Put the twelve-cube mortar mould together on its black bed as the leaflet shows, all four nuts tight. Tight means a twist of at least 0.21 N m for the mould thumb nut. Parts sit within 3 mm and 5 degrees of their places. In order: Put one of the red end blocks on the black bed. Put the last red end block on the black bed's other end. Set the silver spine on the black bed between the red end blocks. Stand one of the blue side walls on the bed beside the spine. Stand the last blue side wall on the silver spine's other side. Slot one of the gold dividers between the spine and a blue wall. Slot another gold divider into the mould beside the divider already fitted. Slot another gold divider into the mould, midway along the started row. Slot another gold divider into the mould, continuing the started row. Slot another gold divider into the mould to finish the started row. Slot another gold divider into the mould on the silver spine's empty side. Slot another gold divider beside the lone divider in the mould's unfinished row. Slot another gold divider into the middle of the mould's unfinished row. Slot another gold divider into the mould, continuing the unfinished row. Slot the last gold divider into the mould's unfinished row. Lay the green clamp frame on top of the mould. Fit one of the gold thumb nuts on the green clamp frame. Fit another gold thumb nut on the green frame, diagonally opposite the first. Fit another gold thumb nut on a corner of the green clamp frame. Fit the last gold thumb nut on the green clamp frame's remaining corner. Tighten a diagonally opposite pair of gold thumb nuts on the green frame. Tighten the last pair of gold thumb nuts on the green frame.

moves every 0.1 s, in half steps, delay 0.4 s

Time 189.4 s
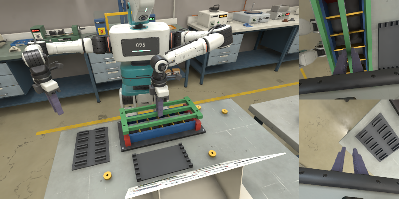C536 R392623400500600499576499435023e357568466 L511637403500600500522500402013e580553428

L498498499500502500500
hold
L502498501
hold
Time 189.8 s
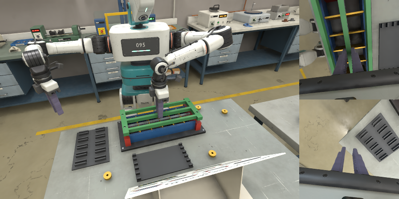C536 R392623400500600499576499435023e357568466 L511639403500600500522500403013e580554428

hold
L500498500500498500500
L500500500
L500502500500500500500
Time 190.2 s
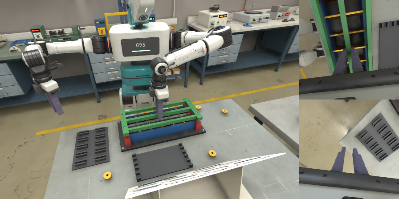C536 R392623400500600499576499435023e357568466 L511639403500600500522500402013e580554428

L500500500
hold
hold
L499500502
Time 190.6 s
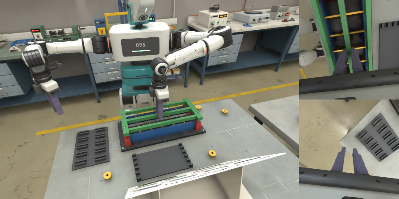C536 R392623400500600499576499435023e357568466 L511639403500600500522500402013e580554428

L499504502
L500512500
L500514500
L500512500
L500506500
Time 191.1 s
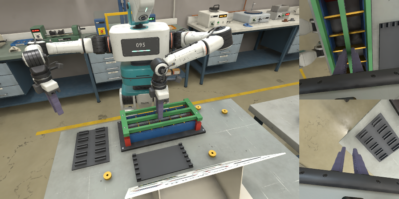C536 R392623400500600499576499435023e357568466 L511640403500600500522500402013e580555428

Le497494500
hold
hold
hold
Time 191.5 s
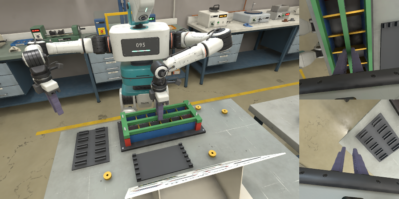C536 R392623400500600499576499435023e357568466 L511643403500600500522500402013e580556427

L500500500500500500520
hold
hold
hold
hold
